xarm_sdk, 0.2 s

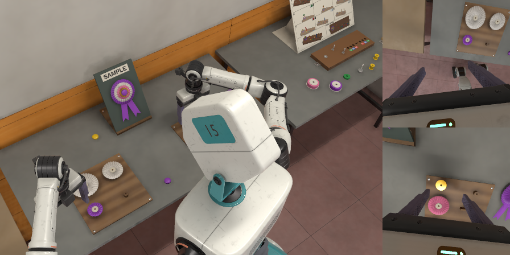R 481 -403 850, 0 0 -100, -29 -96 0, 98. L 439 271 1039, 0 0 -100, 0 -100 0, 128. Base. Camera -184 558 2251, 35 -51 -79, -79 -61 4
right.set_servo_cartesian([481.1, -402.7, 849.7, 179.9, -0.1, -17.1])
right.set_gripper_position(651)
left.set_servo_cartesian([438.7, 271.2, 1038.6, -180.0, 0.0, 0.0])
left.set_gripper_position(850)
base.move(0.0, 0.0, 0.0)

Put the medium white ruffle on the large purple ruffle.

right.set_servo_cartesian([493.1, -350.9, 849.8, 180.1, 0.0, -17.1])
left.set_servo_cartesian([438.8, 271.3, 1038.3, -180.0, 0.0, 0.0])
